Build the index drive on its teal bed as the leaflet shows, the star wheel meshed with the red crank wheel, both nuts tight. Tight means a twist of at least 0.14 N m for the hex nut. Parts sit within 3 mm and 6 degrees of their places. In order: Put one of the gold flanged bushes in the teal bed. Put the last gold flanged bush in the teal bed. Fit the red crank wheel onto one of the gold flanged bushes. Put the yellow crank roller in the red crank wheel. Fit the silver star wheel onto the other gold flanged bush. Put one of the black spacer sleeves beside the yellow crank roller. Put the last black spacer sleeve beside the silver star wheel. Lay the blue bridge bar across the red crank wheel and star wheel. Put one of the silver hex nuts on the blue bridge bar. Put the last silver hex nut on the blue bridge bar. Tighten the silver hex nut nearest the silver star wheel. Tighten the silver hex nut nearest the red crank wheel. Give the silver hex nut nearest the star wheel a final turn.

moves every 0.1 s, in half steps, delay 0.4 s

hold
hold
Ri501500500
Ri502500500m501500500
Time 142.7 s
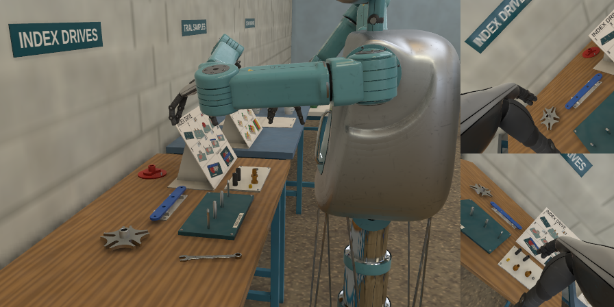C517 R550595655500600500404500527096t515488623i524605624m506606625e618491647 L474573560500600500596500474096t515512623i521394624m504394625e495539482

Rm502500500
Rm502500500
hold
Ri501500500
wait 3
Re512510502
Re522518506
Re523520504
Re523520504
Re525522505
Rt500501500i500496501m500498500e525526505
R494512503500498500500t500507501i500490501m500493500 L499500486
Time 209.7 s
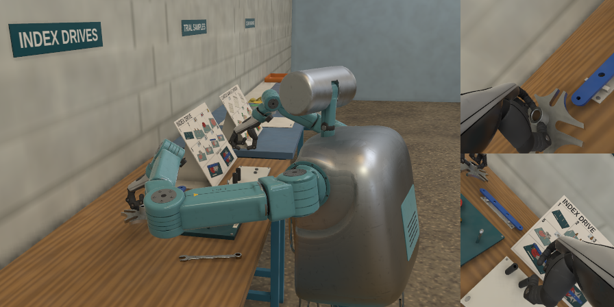C517 R510626665500600500402500517013t517527606i518566608m506543574e598611672 L434642562500600500596500471014t517474608i518435609m506455563e463607483

L580474562500510500500e506484570
L583474561501510498500e513482574
L583474561501512498500e518480574
L583474561500512500500e521460572
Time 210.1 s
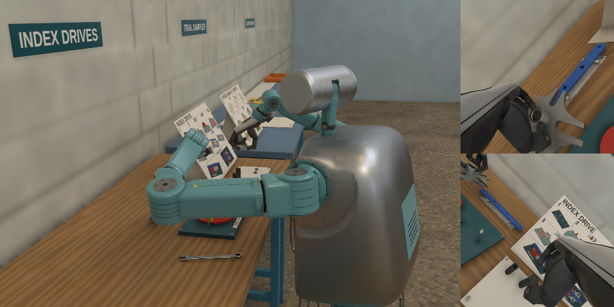C517 R510626665500600500402500517013t517527606i518566608m506543574e598610672 L452637576500600500593500462014t517474608i518435609m506455563e462605496

L581482560500512500500e525458569
L578486558500512500500e527456561
L566500546501508498500e526470552
L551510536501506498500e521490540
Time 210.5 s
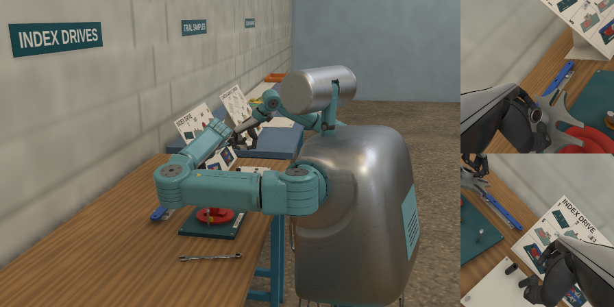C517 R510626665500600500402500517013t517527606i518566608m506543574e598610672 L470633589500600500589500455014t517474608i518435609m506455563e465602512

L528516520e512506523
L511514509502502501500e504510509
L502508501e498506499
Le500498500
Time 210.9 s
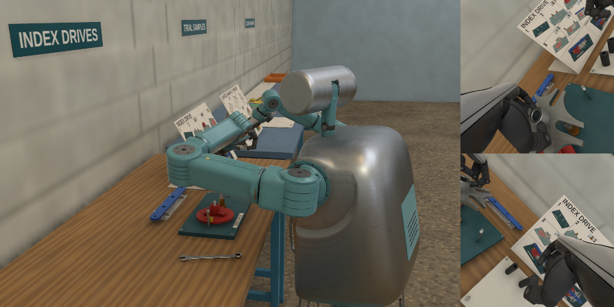C517 R510626665500600500402500517013t517527606i518566608m506543574e598610672 L486631602500600500585500448014t517474608i518435609m506455563e470593526

hold
hold
L501494498
hold
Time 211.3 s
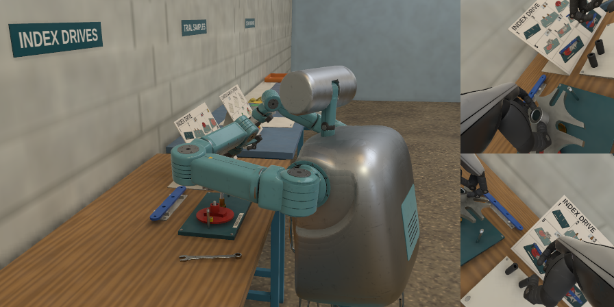C517 R510626665500600500402500517013t517527606i518566608m506543574e598610672 L489635605500600500584500446014t517474608i518435609m506455563e472595529

hold
L501500498501502498500
L499506497504502498500
L499514497504502498500
L499518497504502498500
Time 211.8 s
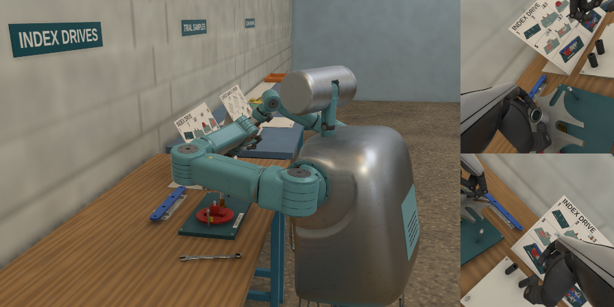C517 R510626665500600500402500517013t517527606i518566608m506543574e598610672 L489635604500600500584500446014t517474608i518435609m506455563e472595529

L501524498
L501524498
L501522498
L500516500t502476486i505523485
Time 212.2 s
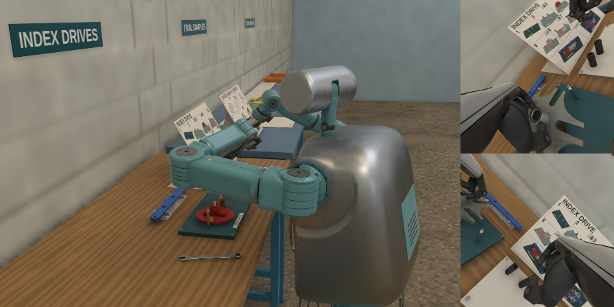C517 R510626665500600500402500517013t517527606i518566608m506543574e598610672 L489637604501600502584500445014t517474608i518435609m506455563e471597527

L500512500
L500510500
L501510498
L501508498
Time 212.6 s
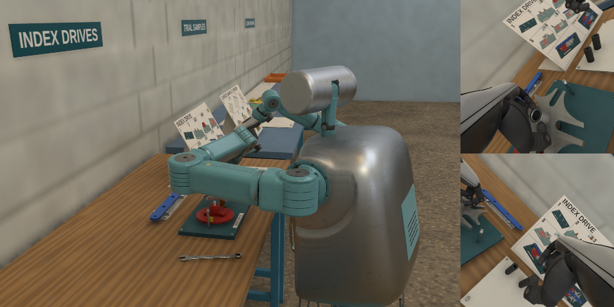C517 R510626665500600500402500517013t517527606i518566608m506543574e598610672 L489643604502600503583500445014t517474608i518435609m506455563e470601526

hold
L500498500
hold
hold
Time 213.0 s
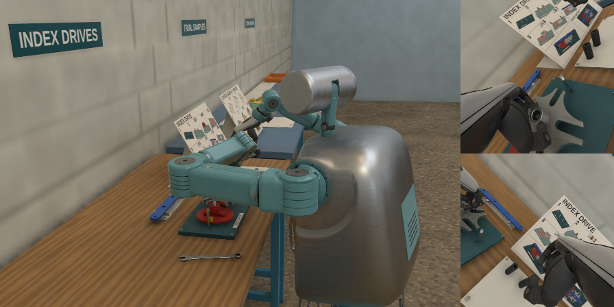C517 R510626665500600500402500517013t517527606i518566608m506543574e598610672 L489647604502600503583500445014t517474608i517435609m506455563e470603526

hold
hold
hold
hold
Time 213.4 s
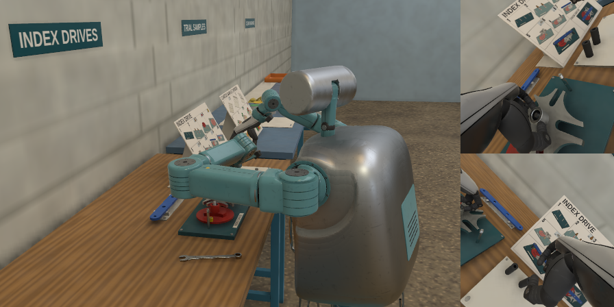C517 R510626665500600500402500517013t517527606i518566608m506543574e598610672 L489648604502600503583500445013t517473608i517435609m506455563e470603526

L500498500500502500500
L500504500
L500508500
L502508501
L503506499
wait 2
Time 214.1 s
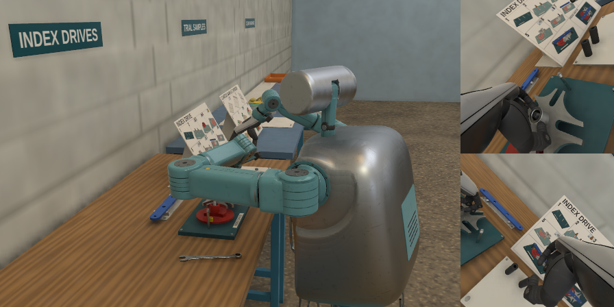C517 R510626665500600500402500517013t517527606i518566608m506543574e598610672 L489649604502600503583500444013t517473608i517435609m506455563e470604526

L500496500
hold
hold
Rt500499501i500502502m500500501 Lt501477486i505524485
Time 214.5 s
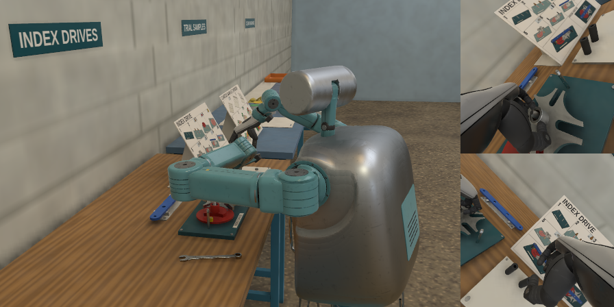C517 R510626665500600500402500517013t517527606i518566608m506543574e598610672 L489651604502600503583500444013t517473608i517435609m506455563e470605526

Rt501494509i499509511m499501512
Rt502480517i501524517m498514535
Rt501470516i503533513m499537546
Rt498469508i506527505m501557537
Ri506514500m502543518
Rt497490498i504505499m501527502
Rm500513499
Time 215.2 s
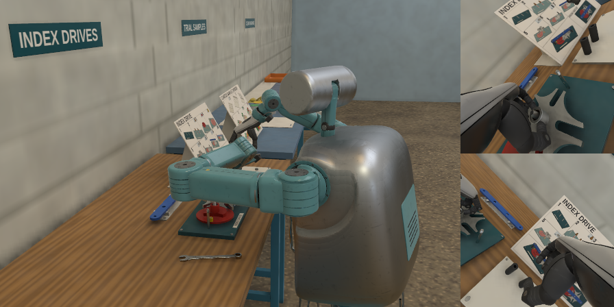C517 R510626665500600500402500517036t519515620i517584623m505548599e598610672 L489651604502600503583500444013t517473608i518435609m506455563e470605526

Rm500508499
hold
hold
hold
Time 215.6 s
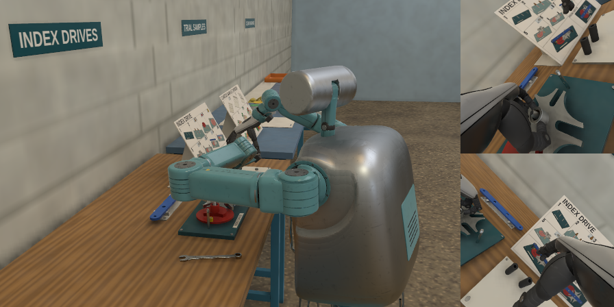C517 R510626665500600500402500517096t516489623i524605625m506601626e598610672 L489651604502600503583500444013t517473608i518435609m506455563e470605526

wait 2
R493510496500502500500t500508501i500497501m500497500 L500500500t500482491i503518490
R483522493t500514501i500491501m500491500 Lt500495498i501506498
R469538485500504500500t500516501i500488501m500488500 L500496500t500501500i501500500
R461550483500506500500t500514500i500489500m500488500 L498494499t500502500i500499500
R467544486500506500500t500514500i500490499m500488500 L499482497t500502500i500498500
